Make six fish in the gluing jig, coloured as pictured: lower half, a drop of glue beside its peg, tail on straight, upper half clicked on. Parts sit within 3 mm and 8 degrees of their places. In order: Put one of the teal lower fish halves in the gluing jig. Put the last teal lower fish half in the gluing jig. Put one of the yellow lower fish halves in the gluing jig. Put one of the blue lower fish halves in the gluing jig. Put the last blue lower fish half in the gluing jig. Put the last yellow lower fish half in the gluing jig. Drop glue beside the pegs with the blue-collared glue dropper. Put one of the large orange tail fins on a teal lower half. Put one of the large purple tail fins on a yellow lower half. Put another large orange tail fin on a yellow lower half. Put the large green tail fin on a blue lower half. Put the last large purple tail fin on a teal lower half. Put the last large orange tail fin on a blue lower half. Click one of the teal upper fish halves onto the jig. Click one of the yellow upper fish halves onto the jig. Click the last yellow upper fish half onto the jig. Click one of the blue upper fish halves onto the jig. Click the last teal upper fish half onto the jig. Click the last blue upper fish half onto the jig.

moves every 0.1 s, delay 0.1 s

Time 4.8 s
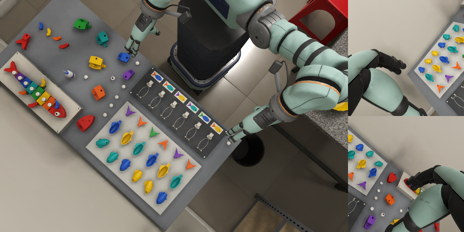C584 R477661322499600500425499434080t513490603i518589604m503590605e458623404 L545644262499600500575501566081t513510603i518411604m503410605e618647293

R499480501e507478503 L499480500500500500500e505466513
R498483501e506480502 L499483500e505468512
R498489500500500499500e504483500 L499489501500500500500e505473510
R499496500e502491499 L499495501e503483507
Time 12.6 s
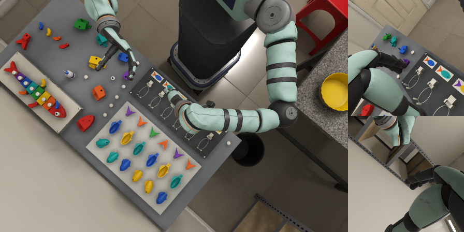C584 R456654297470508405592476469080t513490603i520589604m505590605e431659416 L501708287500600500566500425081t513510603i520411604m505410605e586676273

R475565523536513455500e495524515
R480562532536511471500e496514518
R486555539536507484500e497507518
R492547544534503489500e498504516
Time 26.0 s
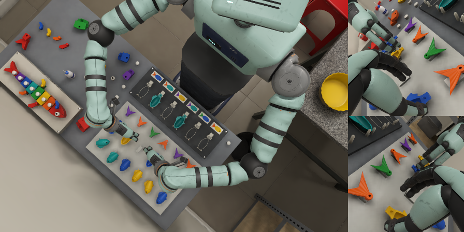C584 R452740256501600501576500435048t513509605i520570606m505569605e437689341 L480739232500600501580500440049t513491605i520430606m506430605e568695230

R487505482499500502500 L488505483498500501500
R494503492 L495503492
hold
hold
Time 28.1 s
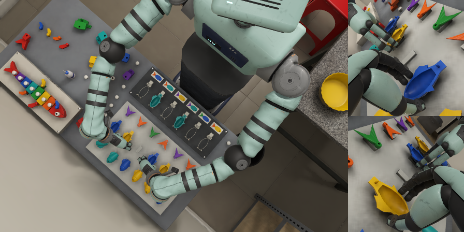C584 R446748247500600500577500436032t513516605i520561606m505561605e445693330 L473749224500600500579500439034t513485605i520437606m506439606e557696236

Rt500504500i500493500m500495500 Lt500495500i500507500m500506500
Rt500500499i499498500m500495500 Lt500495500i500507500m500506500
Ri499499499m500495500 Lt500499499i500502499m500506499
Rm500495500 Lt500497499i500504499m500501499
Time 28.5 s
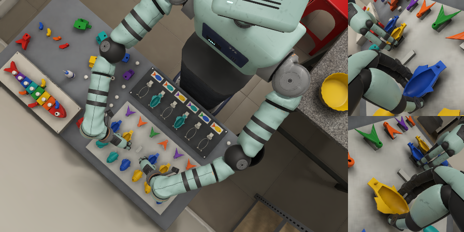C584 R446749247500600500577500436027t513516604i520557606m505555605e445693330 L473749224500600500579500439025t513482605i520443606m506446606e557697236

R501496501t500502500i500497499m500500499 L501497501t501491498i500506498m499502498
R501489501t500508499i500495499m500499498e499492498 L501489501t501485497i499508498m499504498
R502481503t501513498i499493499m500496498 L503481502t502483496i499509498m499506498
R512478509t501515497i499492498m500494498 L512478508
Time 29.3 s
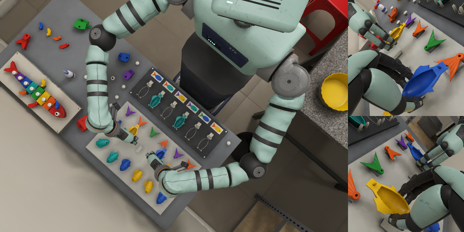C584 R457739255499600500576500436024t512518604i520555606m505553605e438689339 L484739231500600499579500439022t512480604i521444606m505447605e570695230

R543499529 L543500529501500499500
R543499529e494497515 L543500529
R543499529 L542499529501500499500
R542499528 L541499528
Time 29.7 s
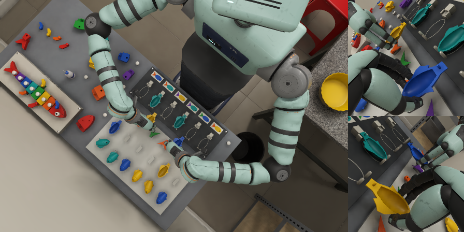C584 R475739267499600499576500435024t512518604i520555606m505553605e433688349 L502739244500600499579500439022t512480604i520444606m505447605e590697226

R538501526 L538500525
R528505519 L528505519
R518508512 L518509513
R509506506 L508506507
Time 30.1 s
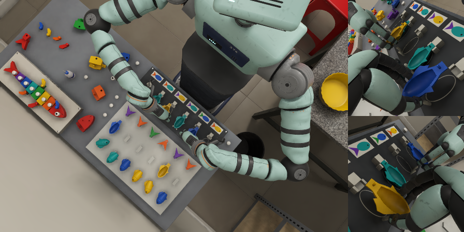C584 R489741277500600500576500436024t512518604i520555606m505553605e432688352 L516741253500600499579500439022t512480604i520445606m505447605e604696227

L502501502
Rt503514497
hold
hold
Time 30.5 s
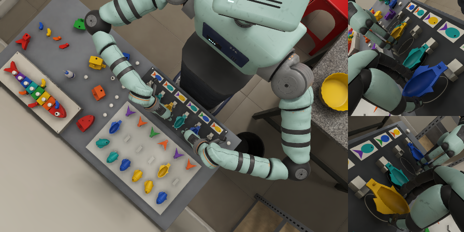C584 R491742278500600500577500436024t513518604i520555606m505553605e432689352 L517742254500600500579500439022t512480604i520445606m505447605e606697228

hold
R500499501 L500499501
hold
R500499501
R500499501
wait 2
R501505499502503499500 L498505501502497498500
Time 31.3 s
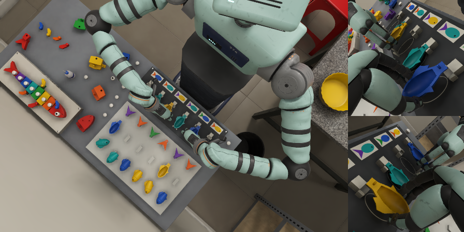C584 R490743278500600500577500436023t513518604i520555606m505553605e432689352 L517742254500600500579500439022t512480604i520445606m505447605e606697228

R501511498503506497500 L496511501504494496500
R501512498 L498511501
R501510500 L500509502
R500507501500501500500 L501507501
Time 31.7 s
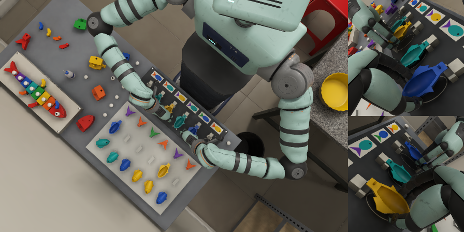C584 R491747277503600503573500432023t513518604i520555606m505553605e433692351 L516746254504600504582499443022t512480604i520444606m505447605e605699228

R500505501 L501505500
R501504501 L500504500
R501502501 L500503500
hold
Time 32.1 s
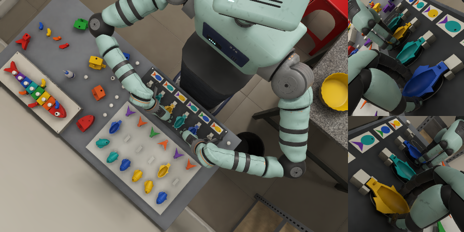C584 R491750277503600503572500431023t513518604i520555606m505553605e434694352 L516749254504600504582499443022t512480604i520444606m505447605e605700229

hold
hold
R500500500t500507499i499496499m500498500 L500500500t501492499i499505499m500503500
R500501500t499500500i500499500m500499500 Lt500501500i500501500m500501500
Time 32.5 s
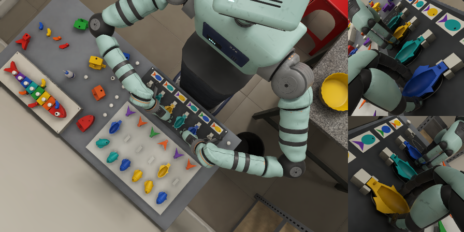C584 R491750277503600503572500431023t513518604i520555606m505553605e434694352 L516750254504600504582499443022t512480604i520444606m505447605e605701229

Rt500499500i500501500m500501500 Li500499500m500499500
Rt500498500i500502500m500502500 Lt500501500i500498500m500498500
R501498501t500498500i500503500m500503500 L501499501t500501500i500498500m500497500
R501495501t500497500i500503500m500503500 L501496501t500503500i500497500m500497500
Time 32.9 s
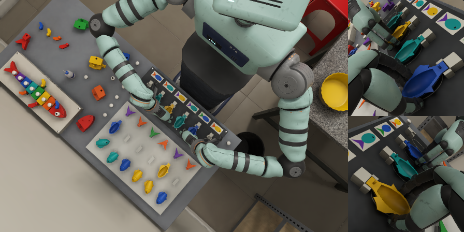C584 R491751277503600503572500431027t513516604i520557606m505554605e434695352 L516750254504600504582499443026t512482605i520443606m505445605e605701229

R501488501t500492500i500510500m500512500 L501490501t500508500i500491500m500489500
R499481501t500492500i500512499m500514500 L500484501t501510500i500488499m500486500
R492476499500499500500t500495500 L497477498t501506500m500489500
R483474496500499501500t500499500i500504500 L494474492
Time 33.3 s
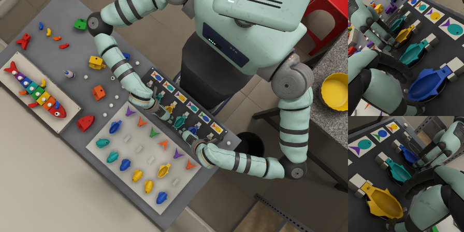C584 R490745277503600503573500431046t513509604i520568605m505567605e433692352 L516746254504600504582499443045t512490605i521433606m505433606e605699228

R470482492499499501500 L486482481499501501500
R459493489 L478492471i499500500
R454499488499499500500 L475497467499501501500
R453499487499499501500 L475499466
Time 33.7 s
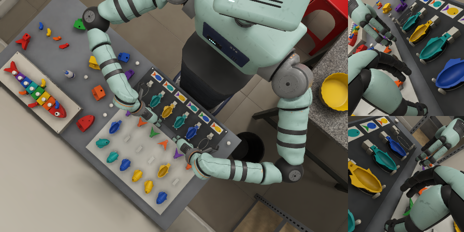C584 R475739272502600502574500432049t513508604i520570606m505569605e431687353 L509740244503600503582499442049t513491605i520430605m505430605e599695226

R454498487 L475499466498501502500
R455498488499499501500 L476498466
R455499488499499502500 L476498467498501501500
R455499488499499502500 L476498467498501501500
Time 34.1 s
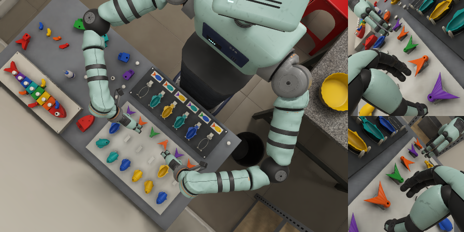C584 R455739266502600501575499434048t513508604i520570606m505569605e432688352 L498740228501600502581500441049t513491605i520430605m505430605e588695226

R456499488 L477498468498501502500
R460499489499499502500 L479499472
R470502492 L485503479498500501500
R480503494 L491505487
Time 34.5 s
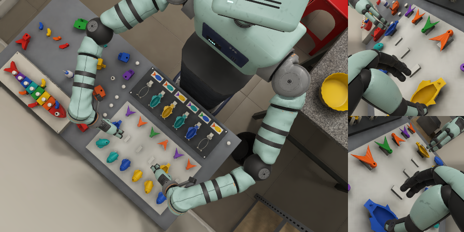C584 R436740260500600500576500435048t513508604i520570606m505569605e435688345 L488740215500600501580500440049t513491605i520430605m505430605e573694228

R490502498 L496502494
hold
L501499501
hold
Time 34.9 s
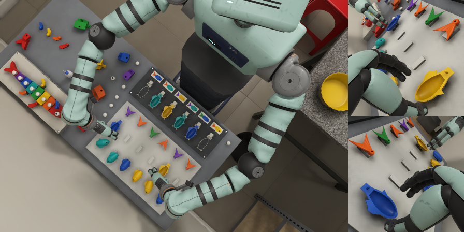C584 R432741259500600500576500435048t513508604i520570606m505569605e437688340 L486741212500600499580500440049t513491605i520430605m505430605e568694230

hold
R501499500
R502504500t500506500i500495500m500495500 L501502501t500495500i500505500m500505500
R503511500 L502509502500501500500
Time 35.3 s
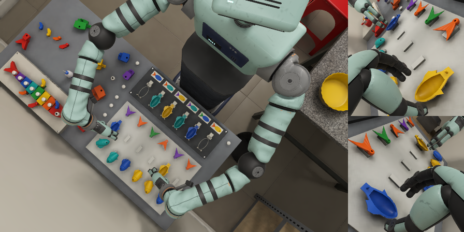C584 R432741259499600500576500435048t513508604i520570606m505569605e437688340 L486742212500600499580500440049t513491605i520430605m505430605e568694230

R503515501t500506500i500495500m500495500 L502513502t500495500i500505500m500505500
R503513501t500504500i500495500m500495500 L501512502t500496500i500505500m500505500
R502508501t500504500i500494500m500496500 L501508502t500496500i500505500m500505500
R501504501t500504500i500494500m500495500 L501504501t500496500i500505500m500505500
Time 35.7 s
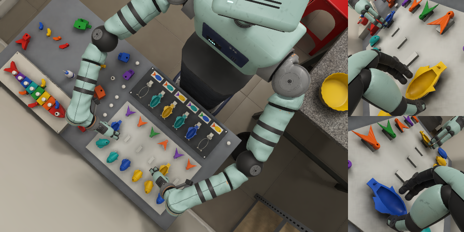C584 R432748259499600500576500435035t513515604i520563606m505562605e439692339 L486748212500600499579500439036t513485605i520437605m505437606e567696231

R501501501t500504500i500494500m500496500 L501501501t500496500i500504500m500506500
Rt500504500i500494500m500496500 Lt500496500i500504500m500505500
Rt500499500i499499499m500496500 Lt500496500i500504500m500506500
Ri499500499m500496500 Lt499500500i501500500m500506500
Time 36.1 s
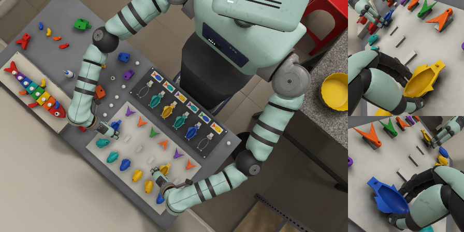C584 R432749259499600500576500435027t512518605i521558606m505557605e439692339 L486749212500600499579500439027t513482605i520442605m505444606e567697231

Rm500496500 Lt500501500i500499500m500506500
Rm500496500 Lt500495499i500502500m500501499
R501494501t500501500i500501500m501500500 L501494501t501488498i499505499m500502498
R501486502t500506499i500499500m500499499 L501485501t501483496i499507498m500504497
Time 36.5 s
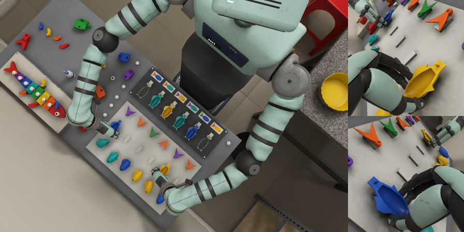C584 R432749259499600500576500435027t513516605i520558605m505554605e439693339 L486748212500600499579500439025t513482605i520442605m505447606e567697231

R505479506t500508499i500498500e492489507 L507479505i499507498m500506497
R511476515m500498499 L517478512i499508498m500507497
R519481525t501507499i500496499m500497499 L529483519e537497488
R526490535t501507499m500496499 L538491525e546499491
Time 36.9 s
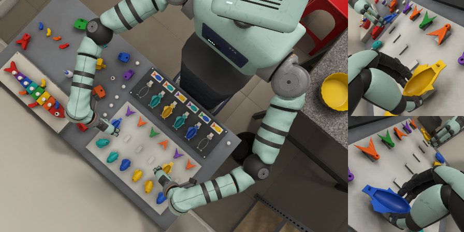C584 R435741263499600500576501435025t512519604i520558605m505554605e435688344 L491741215500600499579500439023t513479604i520443605m506446605e573695228

R530497540500499499500t501509498i499495499m500495498 L543497529
R531499541t501510498i499495499 L543499529
R531499541t501512498i499494499m499494498 L543500528
R531499540t501512497 L543499528
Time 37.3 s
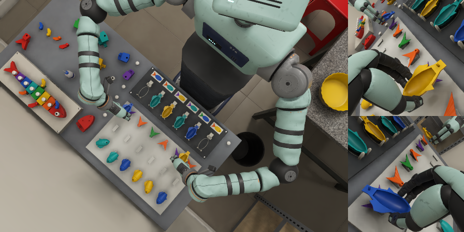C584 R448740280499600499576500435024t513519604i520558605m506554605e429687363 L509740227499600498579500439023t513479604i520443605m506447605e595695226

R530499539t501513497i499492498m500493498 L542499528
R528499538 L541499527
R523503532 L534502522501500499500
R516508522 L523508515
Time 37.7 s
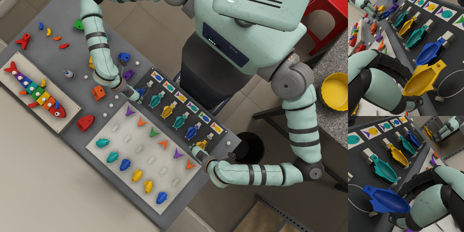C584 R460740296499600499576500435023t513520604i520557605m506553605e428684379 L526740239499600498579500439023t513479604i520443605m506447605e615692228

R509508512 L513509508
R504504504 L505504504
R501500501500500499500
hold
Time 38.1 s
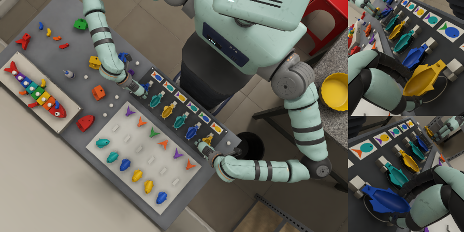C584 R463743301500600499576500435023t513520604i520557605m506553605e428685384 L531743242500600499580500439023t513479604i520443605m506447605e621691230

hold
R501495501
R501491501
R501488501
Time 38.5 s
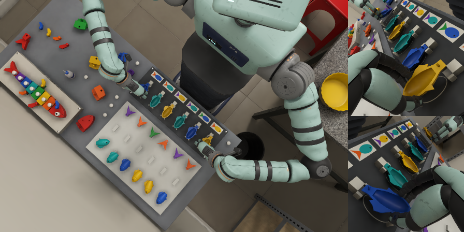C584 R463741301500600499576499435023t513520604i520557605m506553605e428684384 L531743242500600499579500439023t513479604i520443605m506447605e621691230

R500487500502500499500
R498494499507502491500
R497502498513503483500
R496505498516503479500
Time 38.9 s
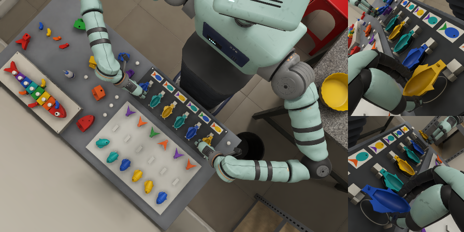C584 R463739301510599507575497434023t513520604i520557605m506553605e428683383 L531743242500600499579500439023t513479604i520443605m506447605e621691230

R496506498514502479500
R499507499508501487500e501508486
R501507500503501496500 L501498501
hold
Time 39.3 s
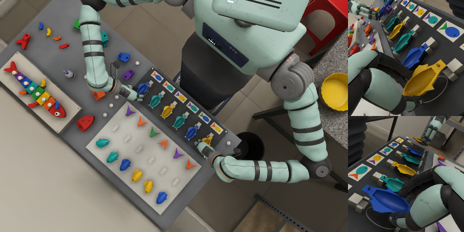C584 R462742300533591523572491431023t513520604i520557605m506553605e428687375 L531743242500600499579500439023t513479604i520443605m506447605e621691230

hold
hold
R500499501
R500500501 L500500501
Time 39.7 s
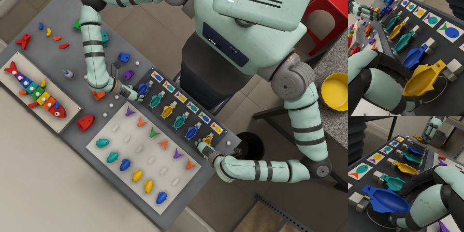C584 R463742300533591523571492431023t513520604i520557605m506553605e428687375 L531743242500600499579500439023t513479604i520443605m506447605e621691230

R501505501500500501500 L499504501502501498500
R501511501501500501500 L498508501503501497500
R500512501 L497509500502500498500
R500510501 L498509500501500499500
